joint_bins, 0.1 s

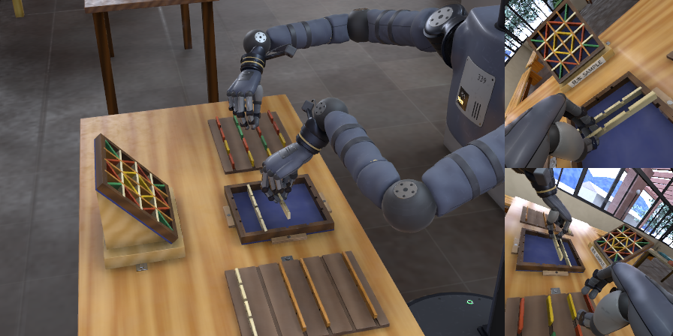R joints 52 68 -52 86 124 -60 -50, 540 -320 96, 0 34 -94, 57 77 28, 23, tips 15 28 124, 24 66 125, 6 67 125, -10 40 66, -22 39 59. L joints 70 13 -80 100 32 -94 81, 541 -35 61, 4 1 -100, -100 -3 -4, 2, tips 16 -37 124, 24 -54 126, 7 -54 126, -10 -41 58, -22 -42 52. Torso joints 622. Base. Camera 832 1222 929, -16 -84 -53, -98 20 -3

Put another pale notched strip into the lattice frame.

128 128 128 128 128 128 127 63 128 128 128 128 128 128 128 128 128 128 128 128 128 128 128 128 127 128 127 128 128 128 0 128 128 128 128 128 128 128 128 128 128 128 128 128 128 128 128 128 128 128
